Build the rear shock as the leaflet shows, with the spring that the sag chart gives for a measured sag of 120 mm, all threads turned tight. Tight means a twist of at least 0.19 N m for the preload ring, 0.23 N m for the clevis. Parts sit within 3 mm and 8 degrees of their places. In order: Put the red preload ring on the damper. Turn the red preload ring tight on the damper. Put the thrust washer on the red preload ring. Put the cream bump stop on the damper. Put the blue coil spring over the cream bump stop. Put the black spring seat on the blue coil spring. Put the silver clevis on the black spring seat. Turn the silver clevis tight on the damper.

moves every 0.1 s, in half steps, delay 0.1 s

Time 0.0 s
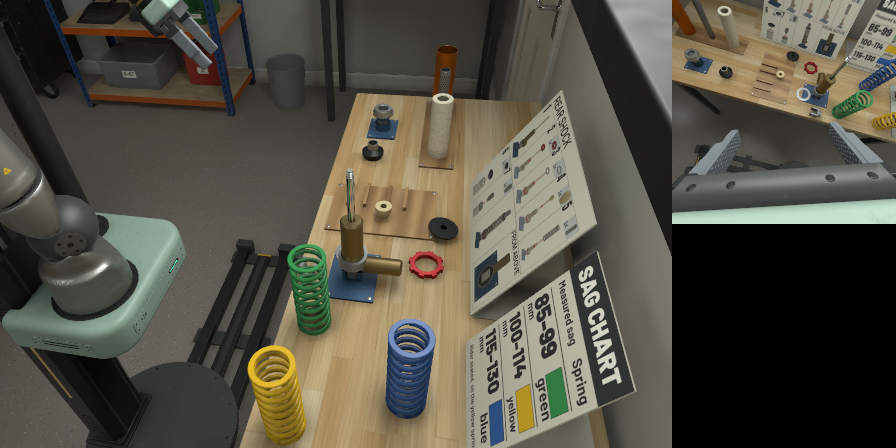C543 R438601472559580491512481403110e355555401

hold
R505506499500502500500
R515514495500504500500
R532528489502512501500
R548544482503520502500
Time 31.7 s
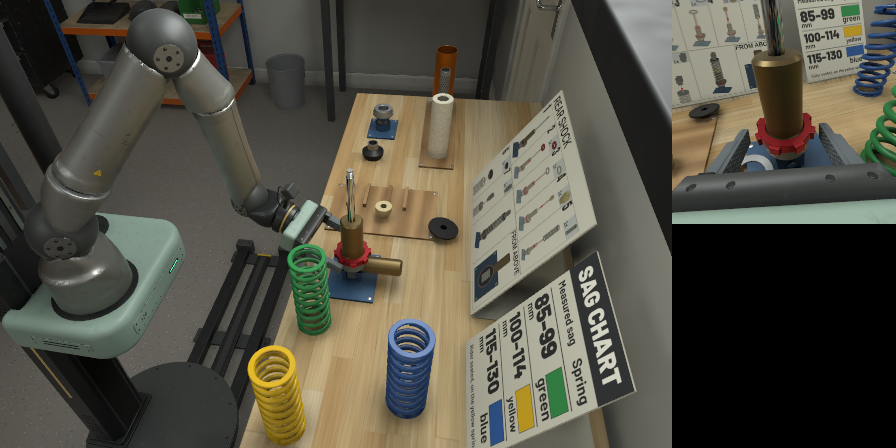C543 R501683424585533460457500410085e433576431

R509494489500536500500
R509494489500534500500
R508496491500528500500
R504498493500516500500
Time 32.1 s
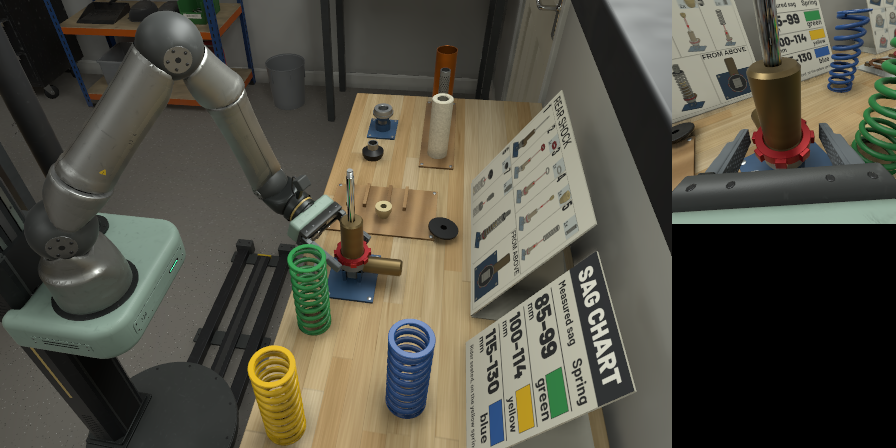C543 R503682421572533439436500424085e434579435

hold
R500500500
R500500500498500499475
R500500500
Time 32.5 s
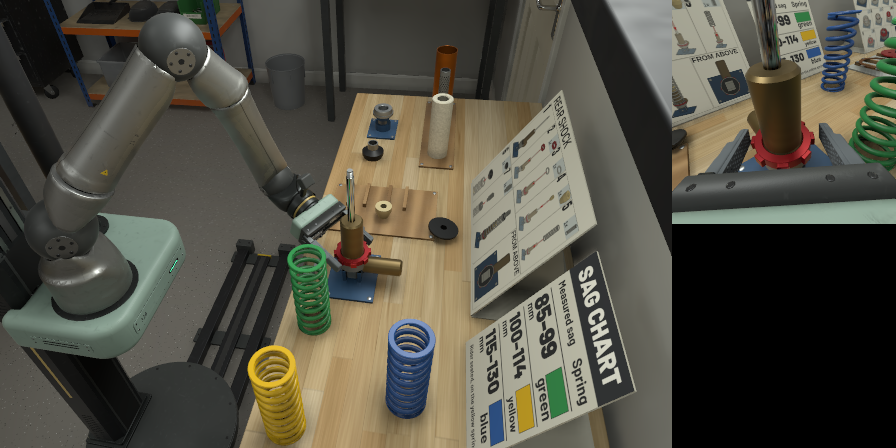C543 R503682421569533436432500427085e435580435

hold
hold
R498500499500502500500
R497500498500508500500
R498500496500516500500
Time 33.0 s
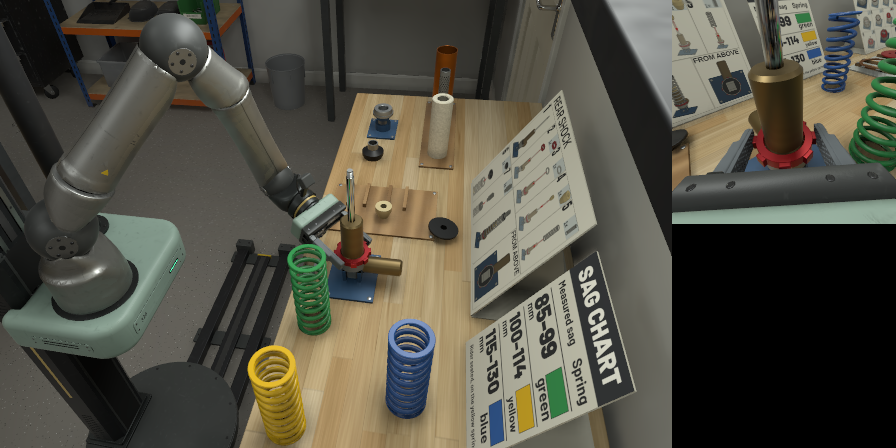C543 R503682421569532436432500427073e435580436

R498500496500526500500
R496500495500532500500
R496500495500534500500
R496500495500534500500
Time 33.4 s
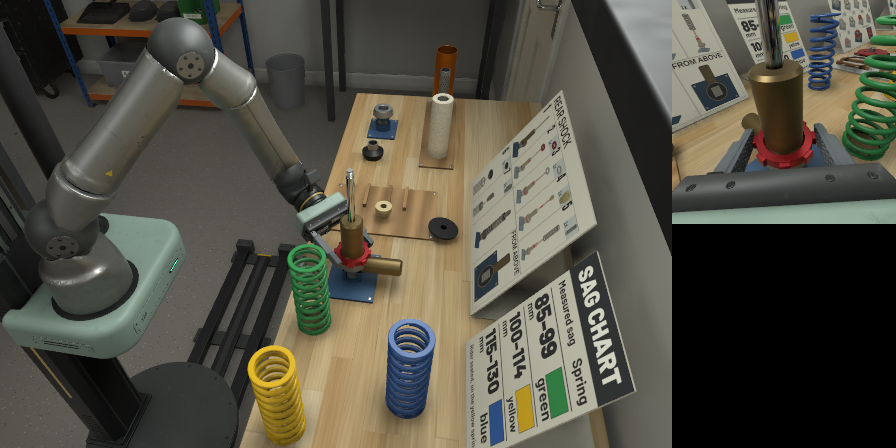C543 R503682421557532425420500439073e437583438

R498500496500536500500
R497500498500534500500
R497500498500528500500
R497500498500522500500
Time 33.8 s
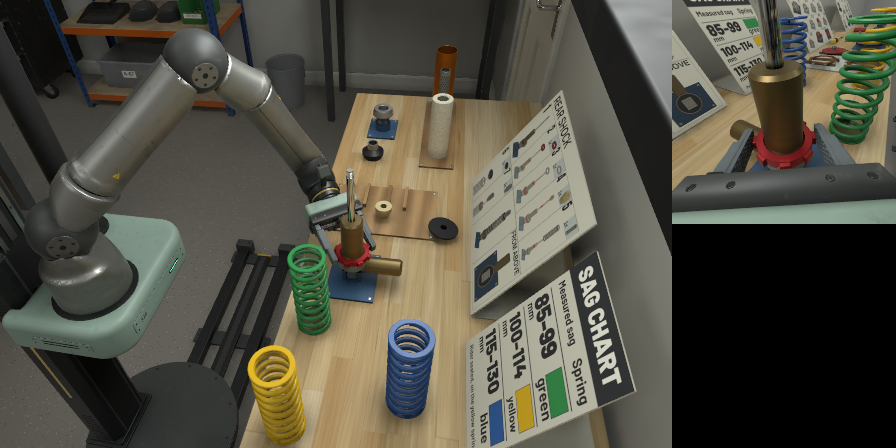C543 R502682420537532413408500461074e441588440

hold
hold
hold
R498500499501506498512
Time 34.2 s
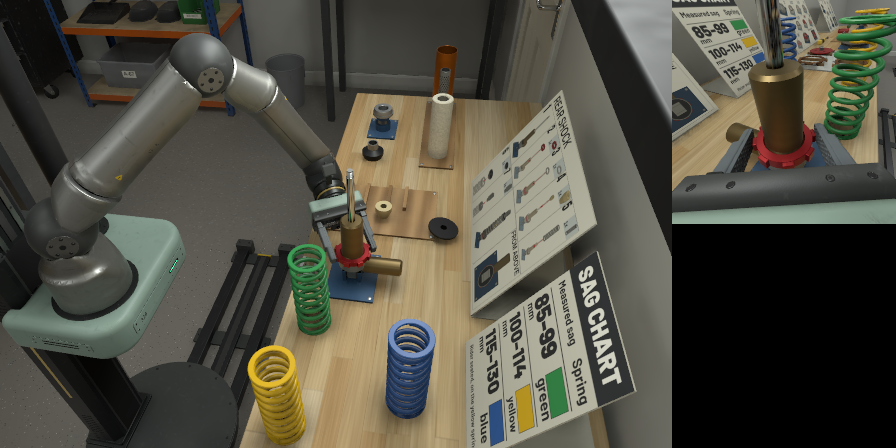C543 R502682420530532410405500468074e443590440

hold
hold
R500500500500502500500
hold
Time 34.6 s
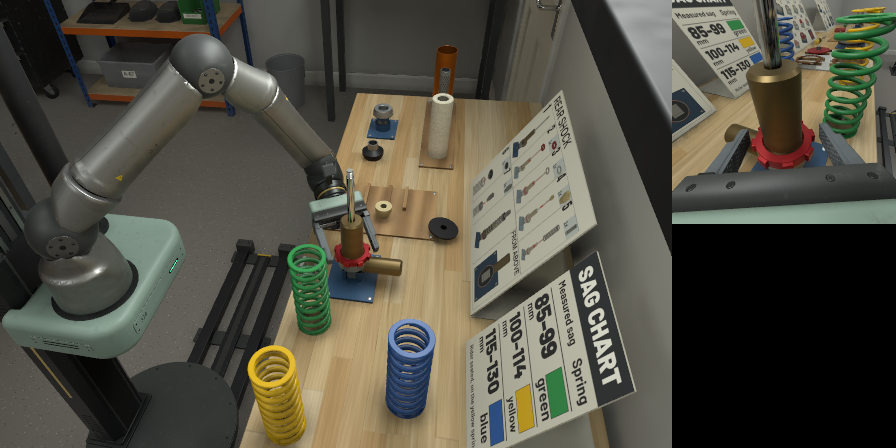C543 R502682420529533410405500470086e443590440

hold
R498496511
R494494522
R488498535507496504500
R485502545516492508500
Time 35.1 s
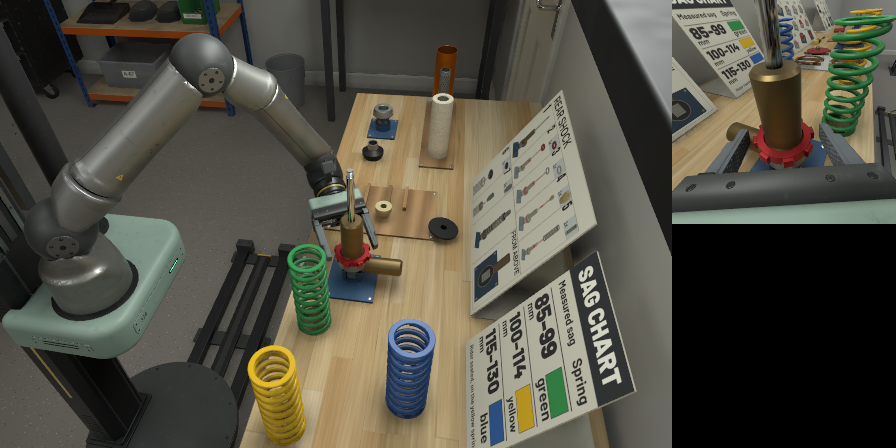C543 R501681422528533410405500470086e442590441

R487508546523486512500
R493516543528482515500
R496520537532480517500e486470461
R500522535535480516500
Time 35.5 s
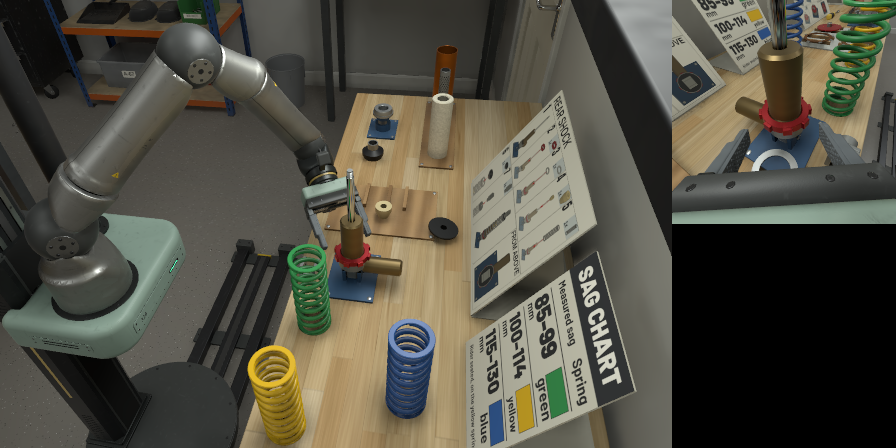C543 R499683432534549420408498460086e438584439

R504524528531480514500
R506524520524482510500
R507522511517488506500
R504518505511494504500
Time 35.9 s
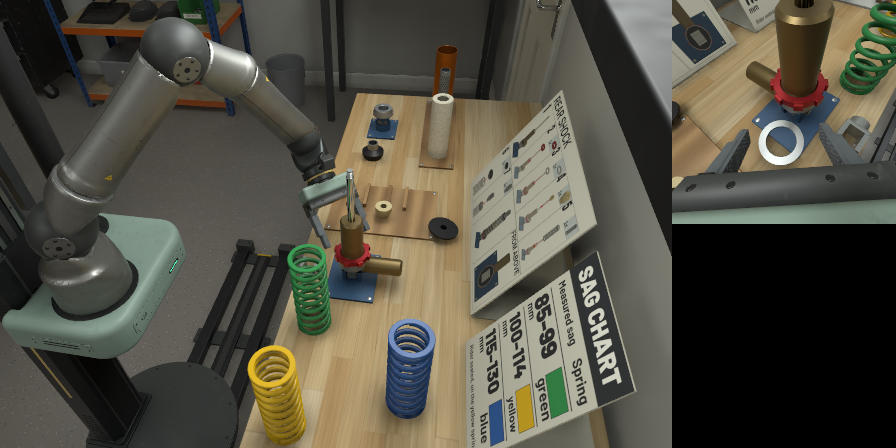C543 R499688438538569438415499447086e437580431

R502510501505498503500
hold
hold
hold
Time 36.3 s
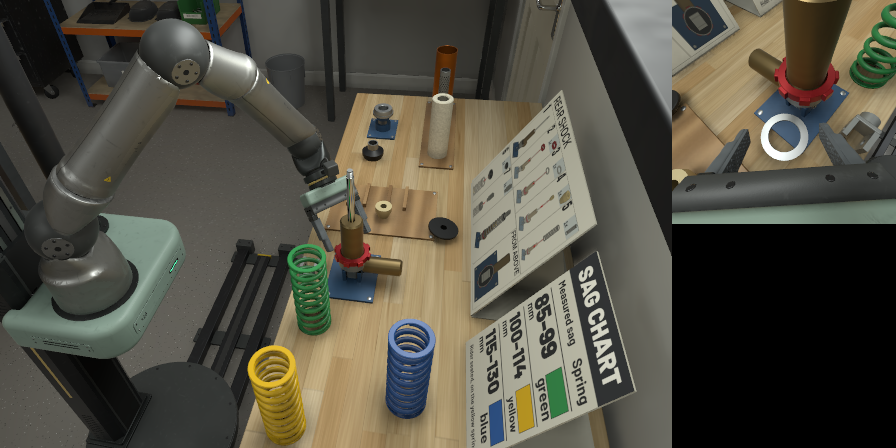C543 R500691439538573443417500444086e437580429

R501508498
R503514495
R507522492
R508524491
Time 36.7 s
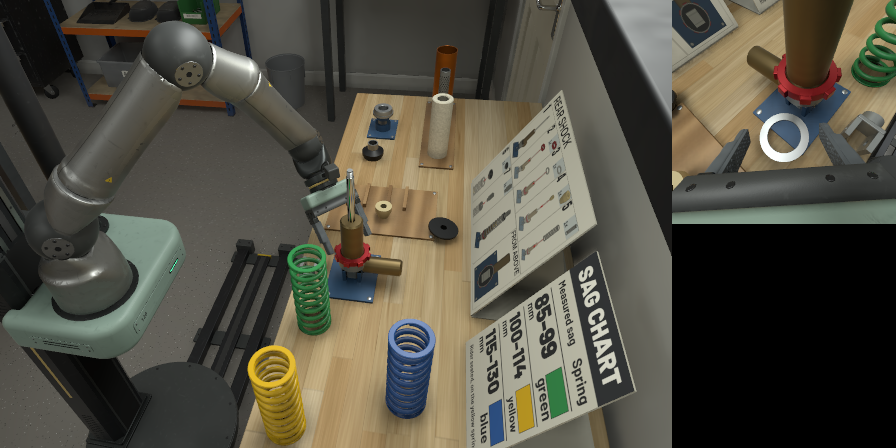C543 R501693438538573443417500445086e438581430

R506520494
R502514497
hold
hold
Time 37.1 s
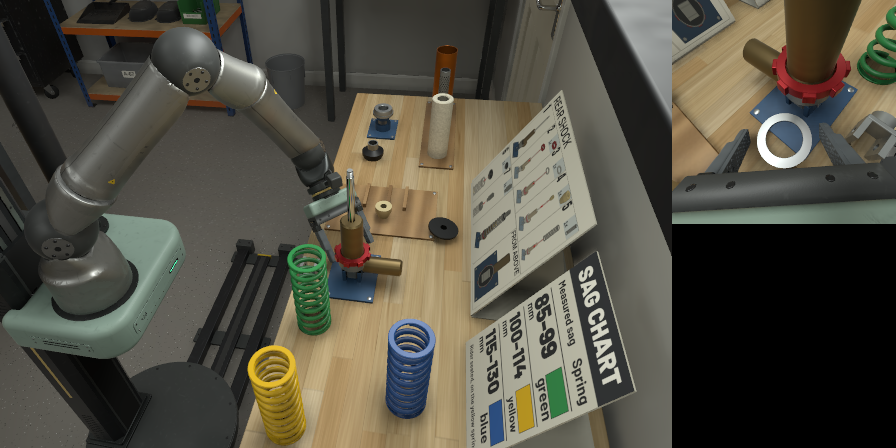C543 R502697437538573443417500445086e440583430

hold
R500500500500498500476
hold
hold
hold
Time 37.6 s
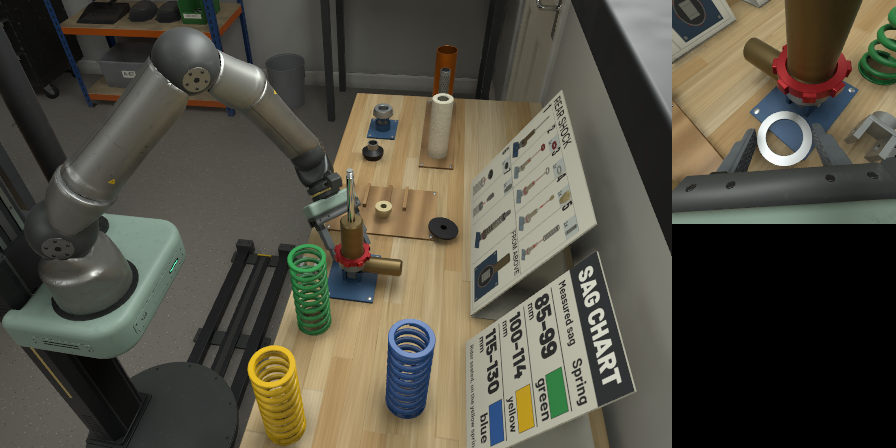C543 R502697437539573443417500444068e440583430

R501498503
R504494509500500500493
R504478521500498500504
R503454537502494501500
R499424537502488501500
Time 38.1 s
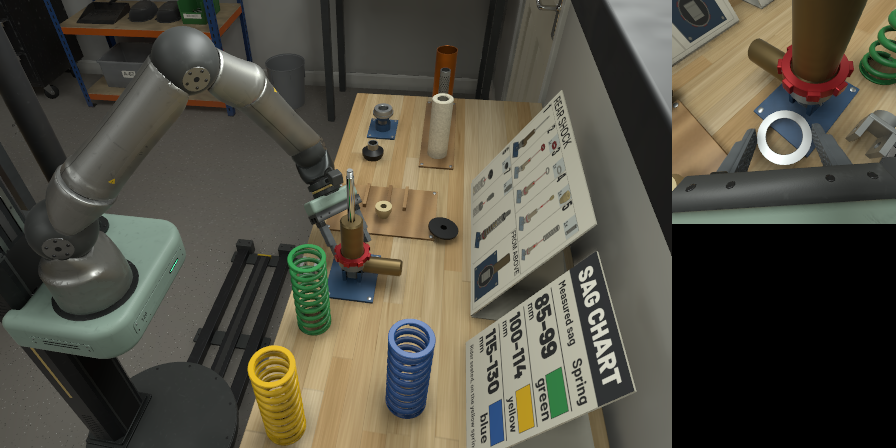C543 R502695439539573444418500443068e440582430

R494396522500484500500
R486380508500482500500
R484376500500482500500
R485376491500482500500
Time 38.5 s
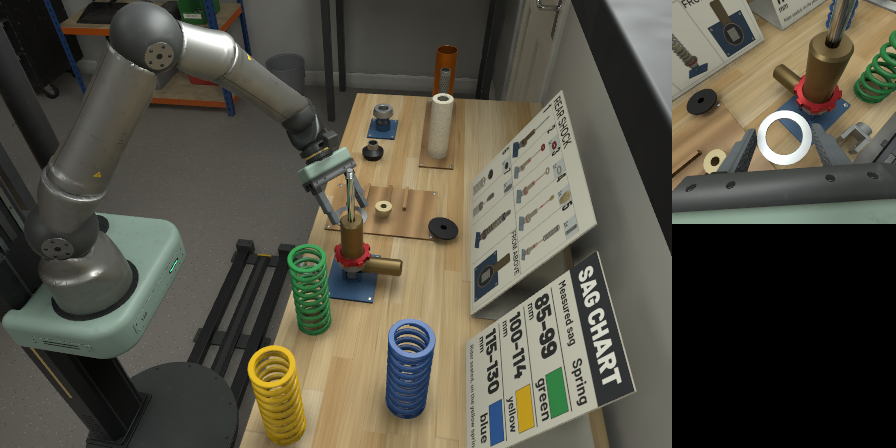C543 R501673445545573449425500434068e427571426

R485376486500482500500
R486376480500482500500
R491378476500482500500
R497384466498484499500
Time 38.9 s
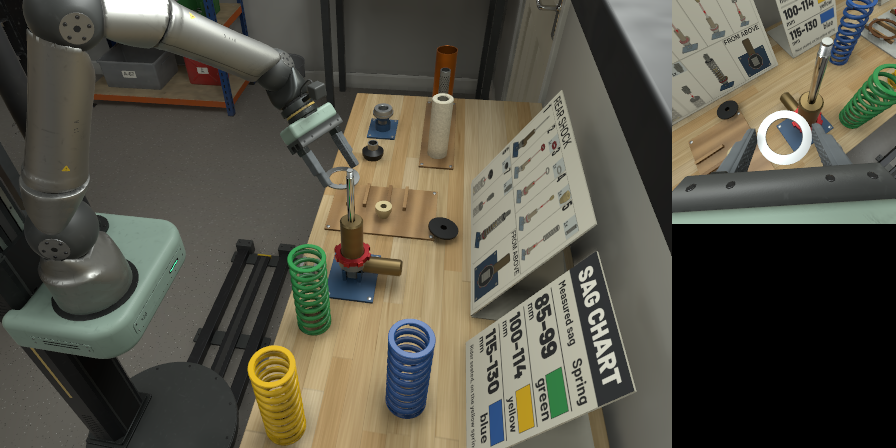C543 R497646442552573456435500424068e405559419

R506398455498486499500
R516428442499490497500
R525468431
R526498438
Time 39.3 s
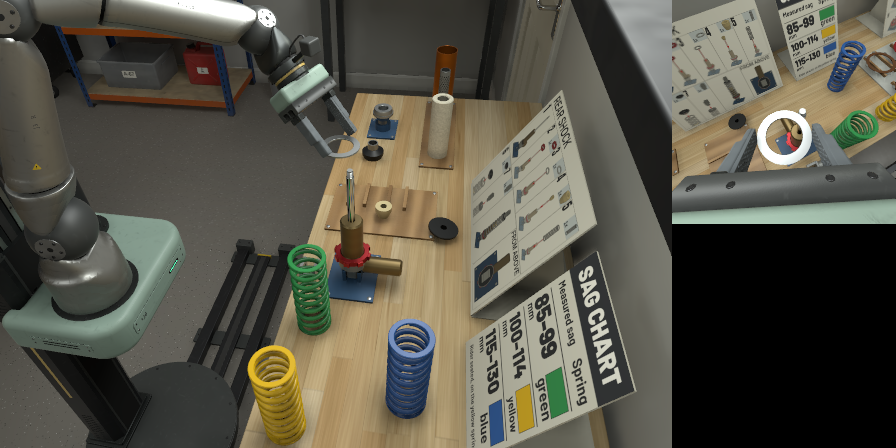C543 R498624432557573461443501418068e389554415

R520510456
R510510476
R503506490
hold
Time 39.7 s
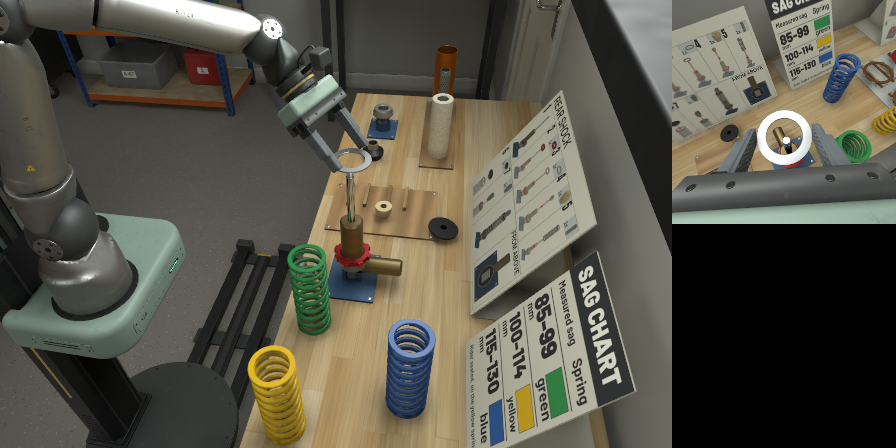C543 R502625422557573461444501417068e389554413

hold
R496512502
R493530503
R496560502
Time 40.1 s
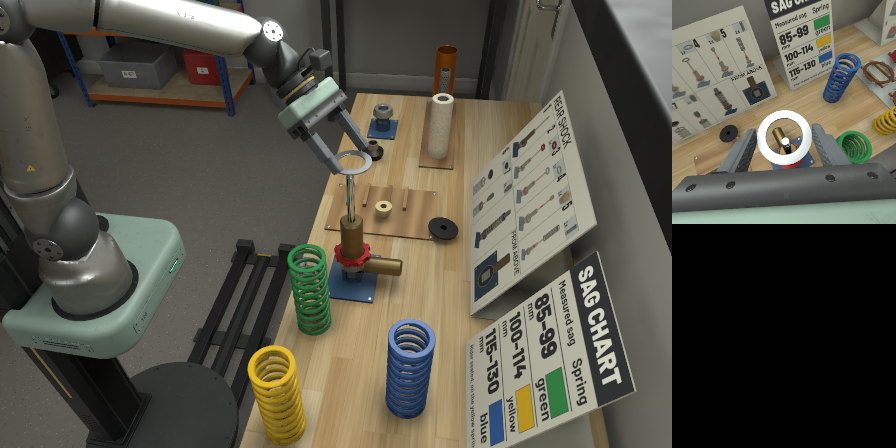C543 R502626422557573461443501418068e389554413

R497588501
R500602500
R497602501
R499592502
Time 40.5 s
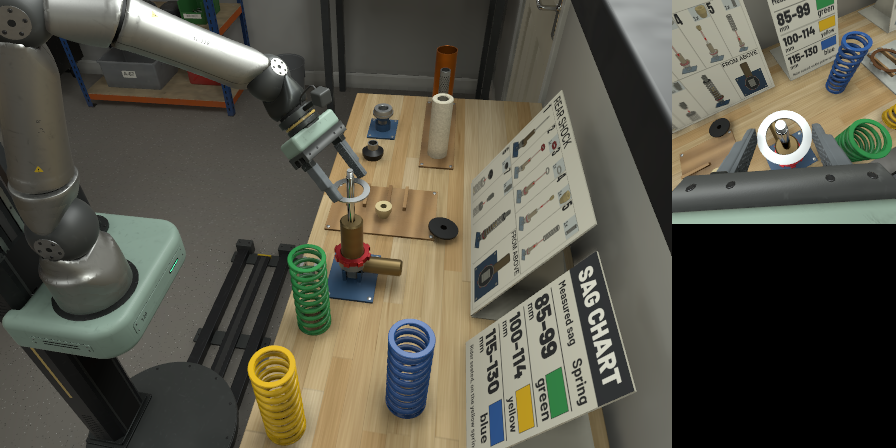C543 R502643422557572461443501418068e396556413

R498584499
R498588499
R500590500
R500580500499500502500
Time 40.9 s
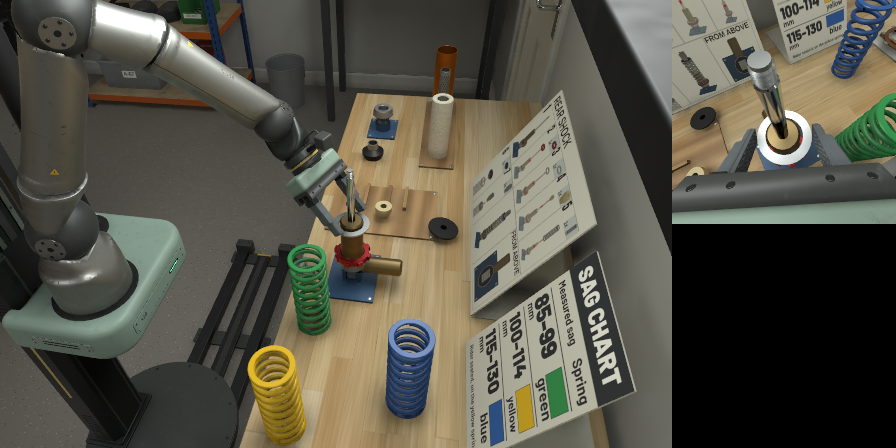C543 R501664422557572461443501418068e409560414

R497564501e551524500
R497538501
R500516500
R500504500
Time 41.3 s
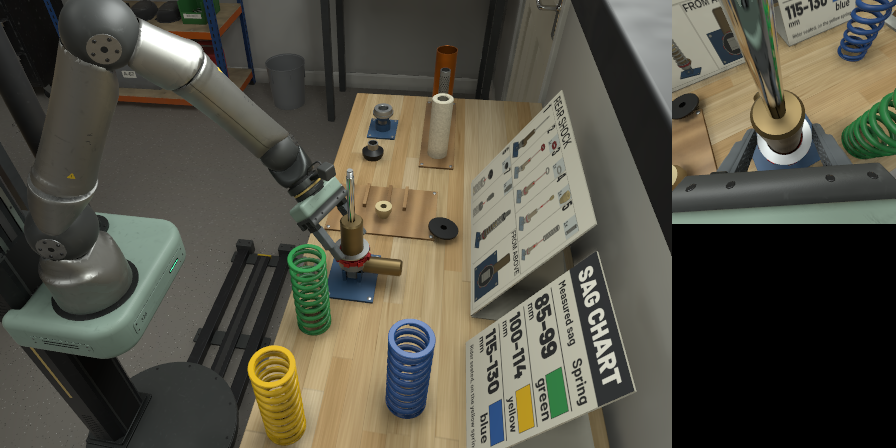C543 R501678422557573461443500418068e420565415

hold
hold
hold
R500500500500500500518
hold
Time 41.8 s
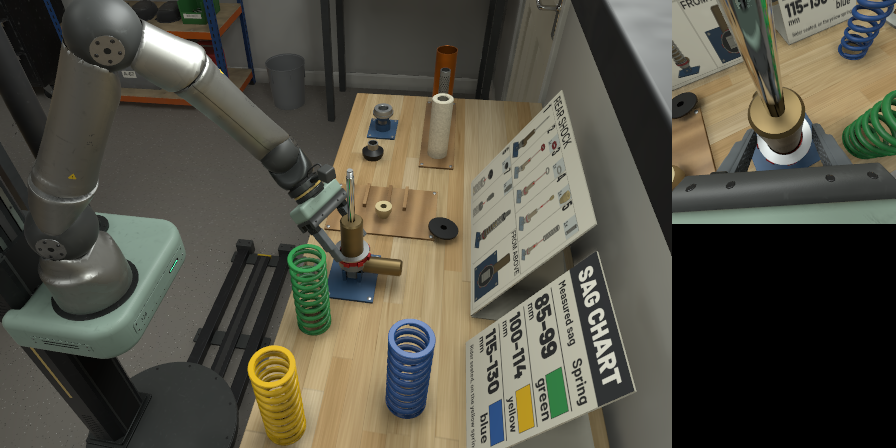C543 R501678422557573461443500417068e420565415

hold
hold
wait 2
R491500506
R479498515501496503500
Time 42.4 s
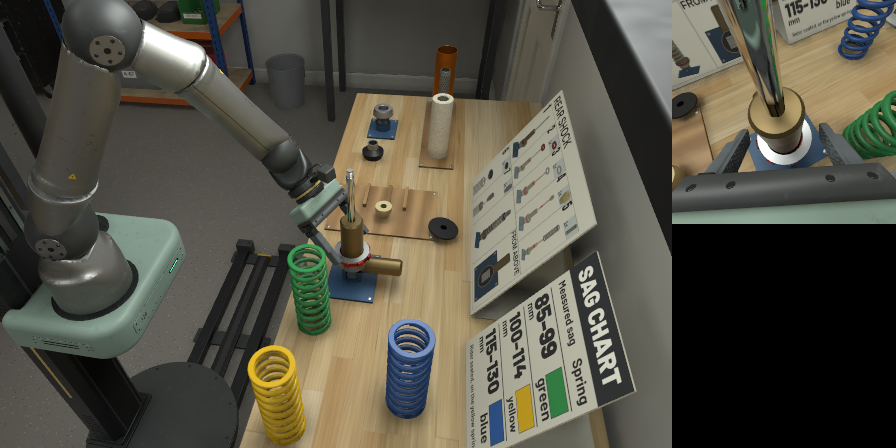C543 R501678422557573461444500417086e420565415

R467496536501488505500
R460496558501482510496
R478498583502472515500
R502500597503460518489
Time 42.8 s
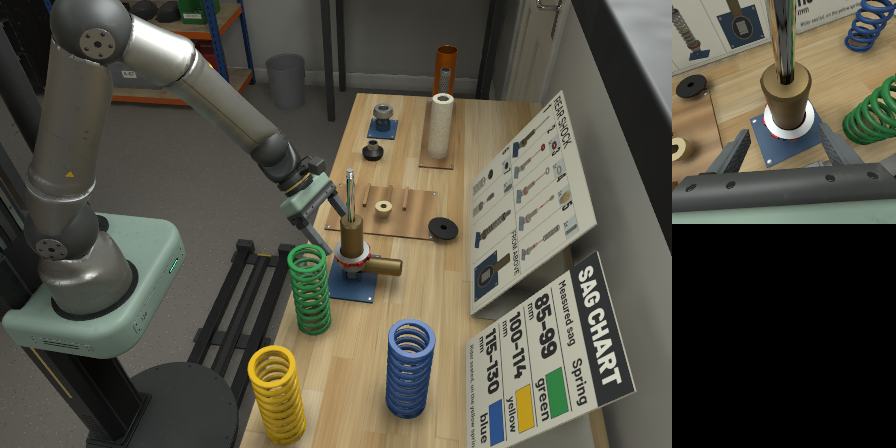C543 R495678430557575466450498413082e416563417

R532508601505454519500
R555514599505452519490
R574522587504452516500
R580526576506452513497
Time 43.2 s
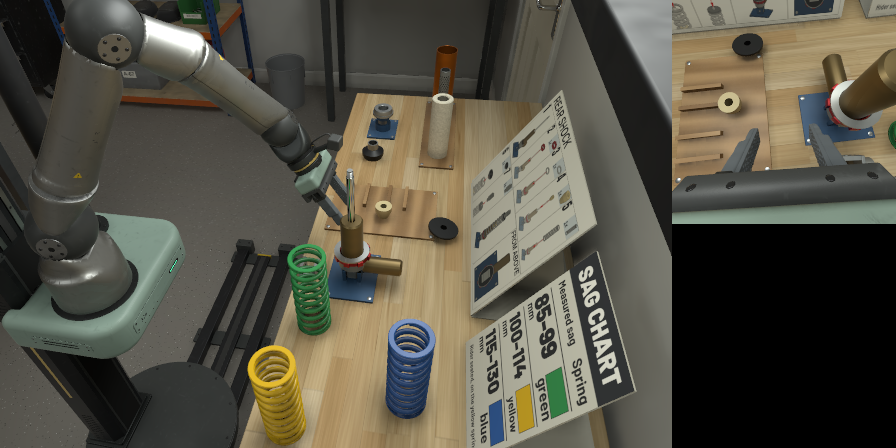C543 R501679452553584486482496402061e422566417

R576528560506458509500
R566524545506466506500
R549516532503476502500
R530510516503486499500
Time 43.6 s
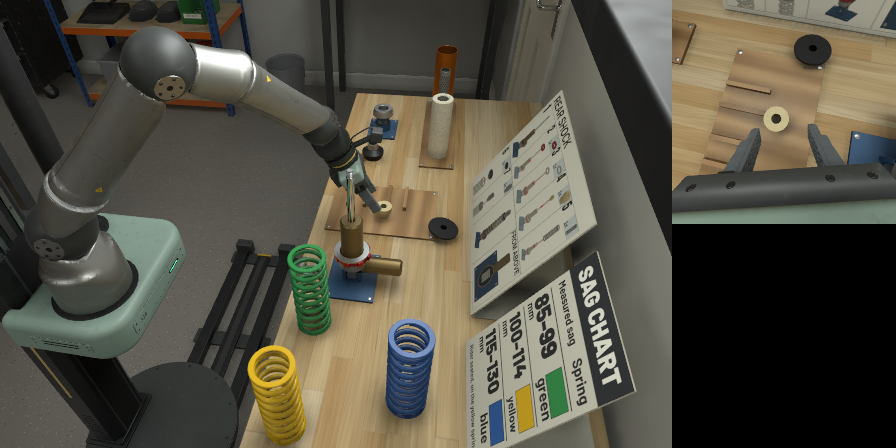C543 R517685466547588505513499401058e438578413

R514504508503494499500
hold
R501500498
hold
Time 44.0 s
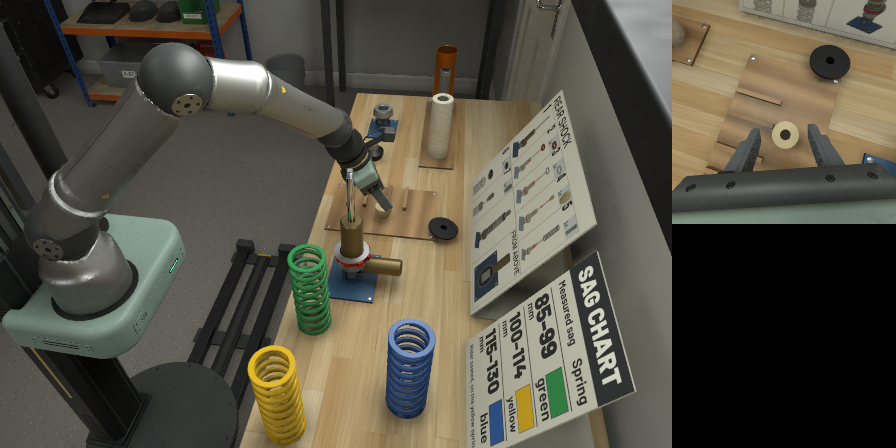C543 R521686468546588509520500402058e442581411

R500502500
R500510500
R500520500
R500530500
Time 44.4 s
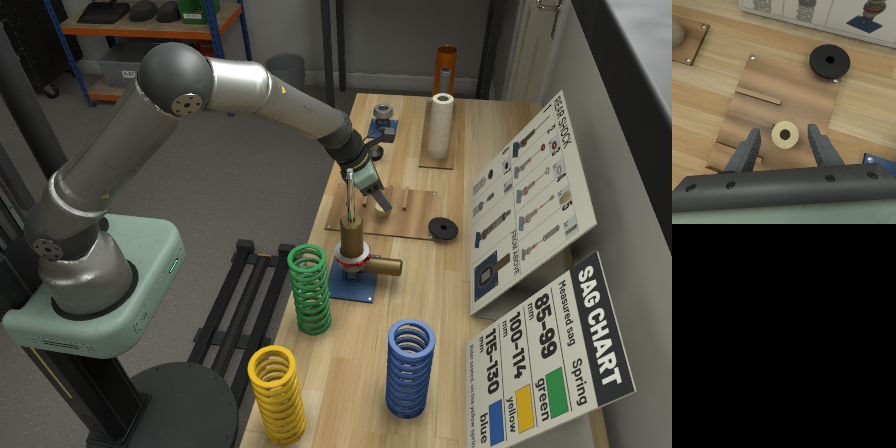C543 R521687468546588509520500402058e442581412

R502536501
R501530498
R500520500
hold
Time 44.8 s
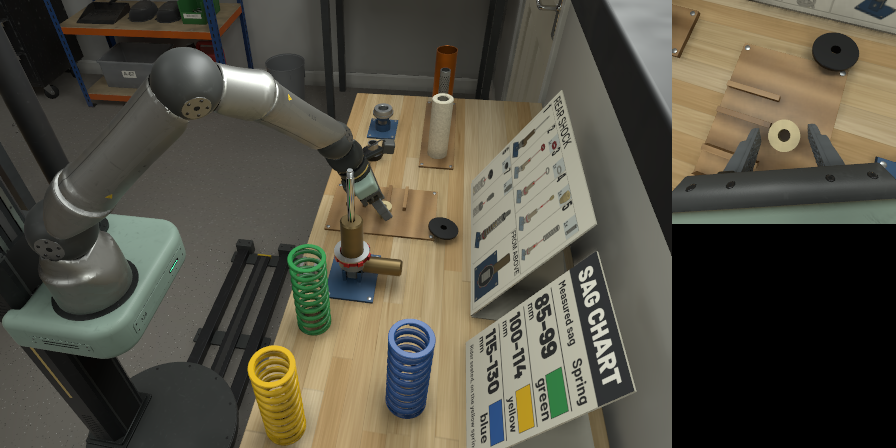C543 R521694468546588510520500402058e444584414

hold
R500500500
hold
R500500500500500500462
hold
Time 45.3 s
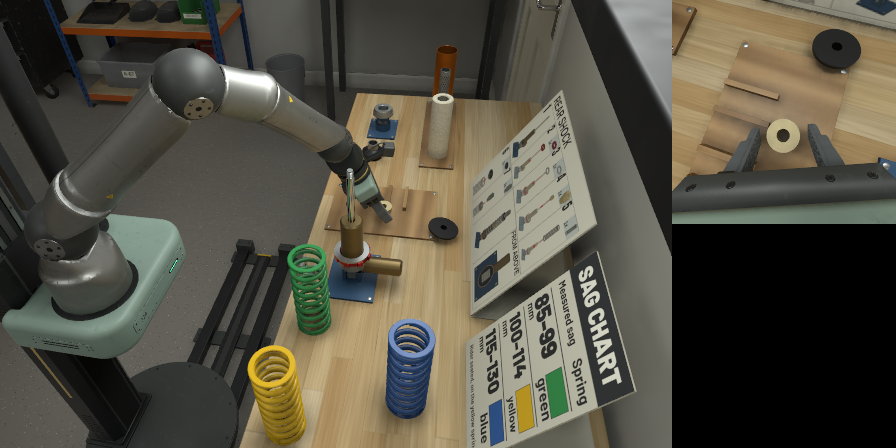C543 R521695468546588509520500402058e445585414

hold
hold
R500498500
R499488497
R496474491499502502500
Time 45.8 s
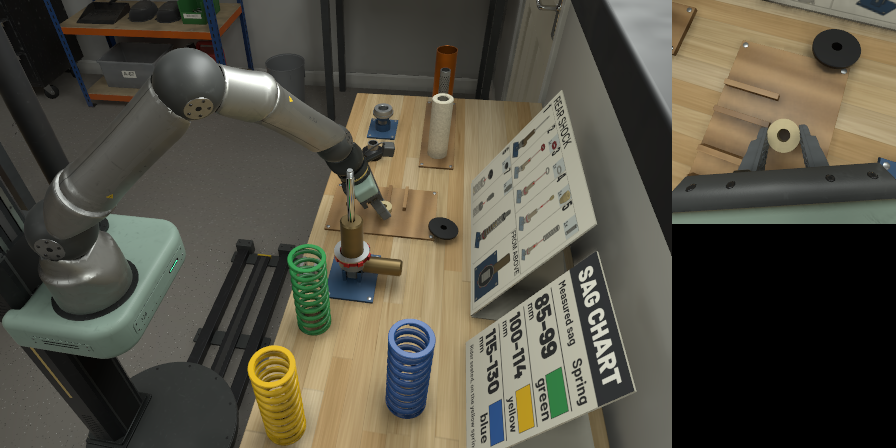C543 R521695468546588509520500402036e444584414

R492450481499508502500
R489428475501512503500
R485408467501516503500
R485398458499522502500
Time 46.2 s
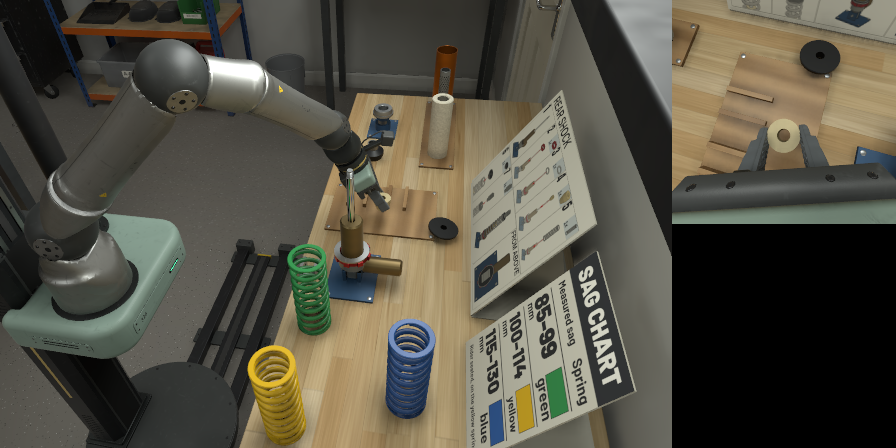C543 R519684464546589507514500401036e439579410

R485392456499526502500
R486392454499526502500
R485392451499528502500
R483394447500528500500
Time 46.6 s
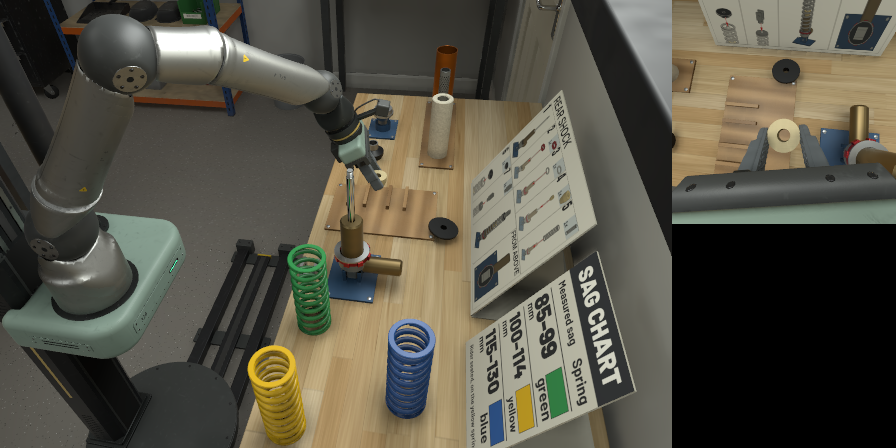C543 R516661455546589499496500400036e425568406

R482396445500528500500
R481398439498530499500
R475406433498530499500
R470416426498528499500
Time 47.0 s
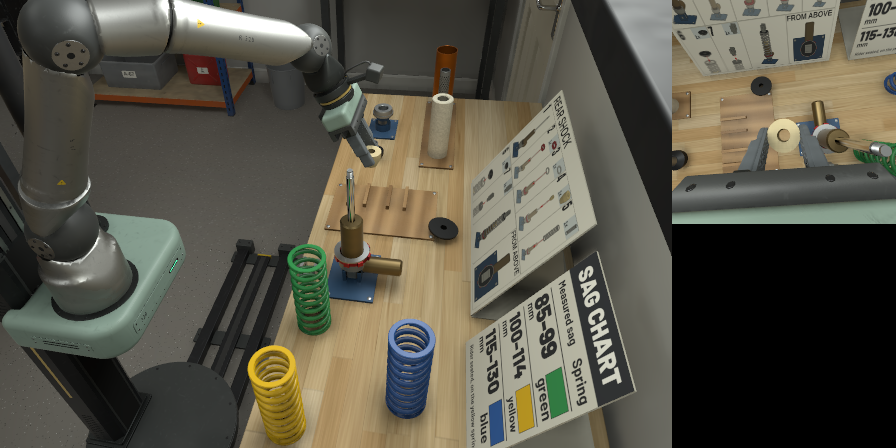C543 R511638443545589489475500403036e410560405

R467440424499524497500
R466466428499520497500
R474488447498512499500
R485500467500506500500
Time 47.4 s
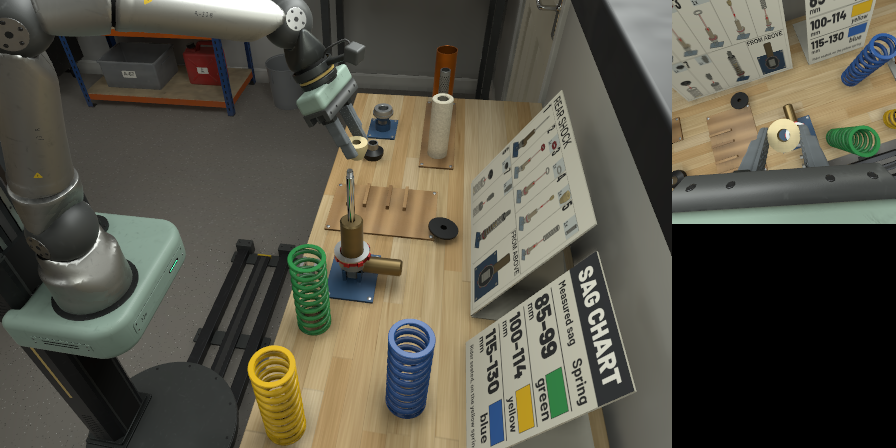C543 R504624427543588480457501410036e395555407

R492504486
R496500495
hold
hold
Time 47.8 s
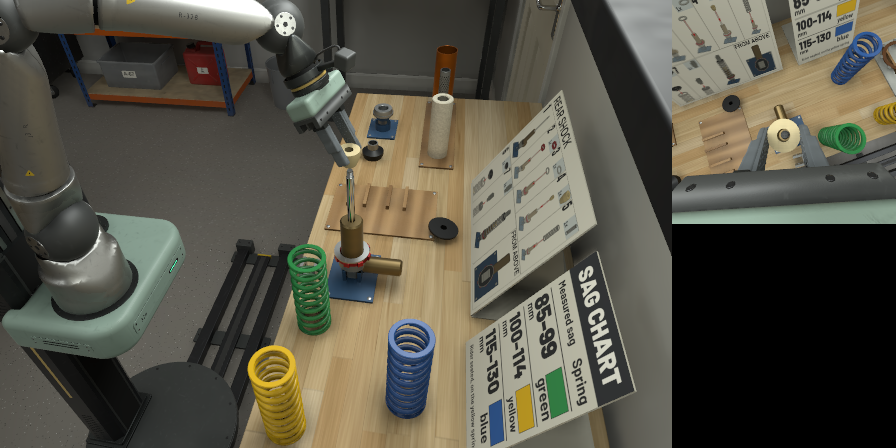C543 R502624422543588479455501411036e392554408

R500512500
R500526500
R502534501
R499540502
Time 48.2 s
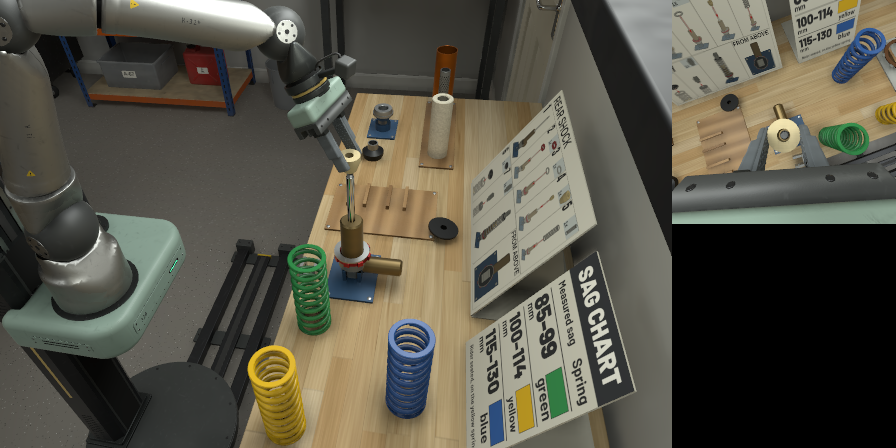C543 R502628422543588479455501411036e393555408

R499556502
R500570500
R500578500
R498578499e538512483
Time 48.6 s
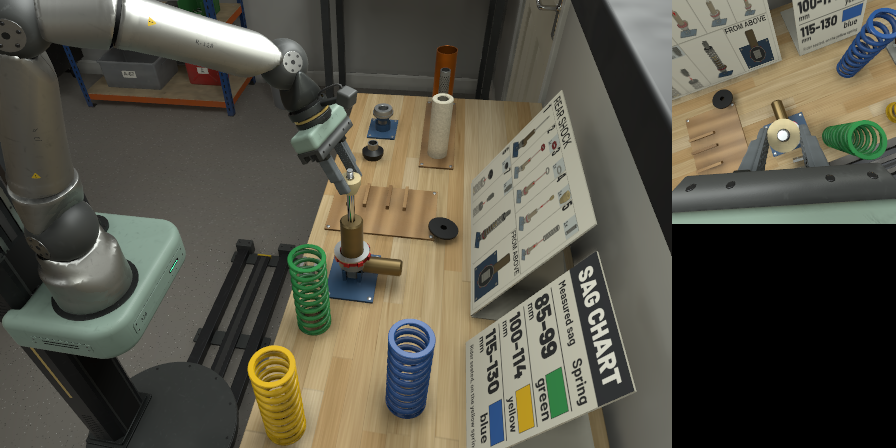C543 R502641422543588479455500411036e397556406

R500566500
R500552500
R499532502
R500516500
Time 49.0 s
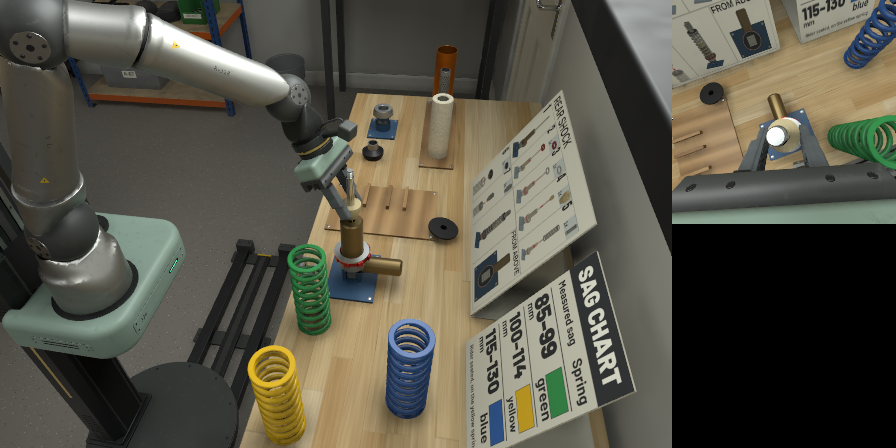C543 R502655422543588479455501411036e404558404

hold
hold
hold
R500500500499500502522
hold
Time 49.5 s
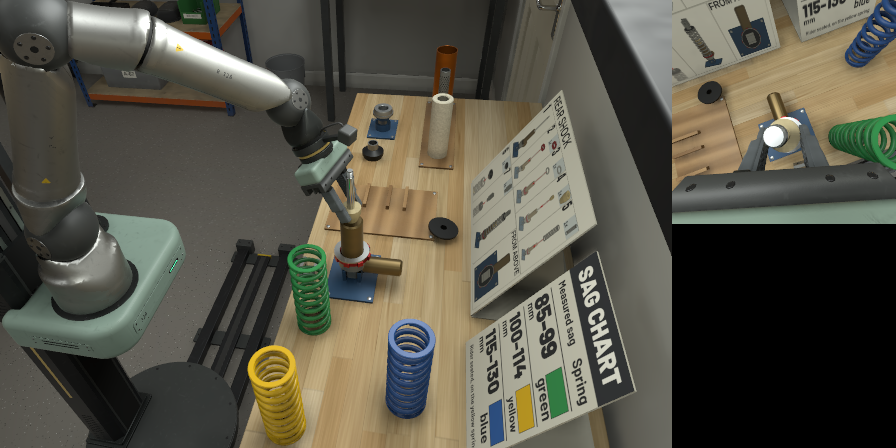C543 R502656422543588479455500411036e405558403

R500500500500500500500
hold
hold
hold
R500488500
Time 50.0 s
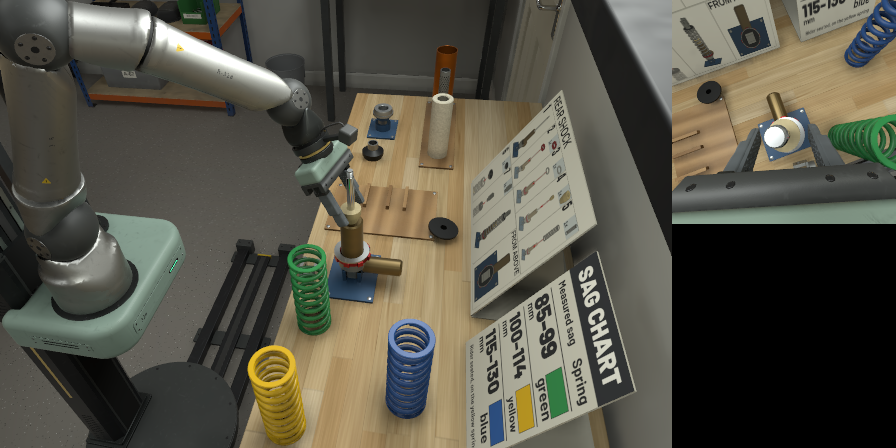C543 R502656422542588479455500411058e405558403

R500470500
R505444499500502500500
R519424492500504500500
R539430474501508503500
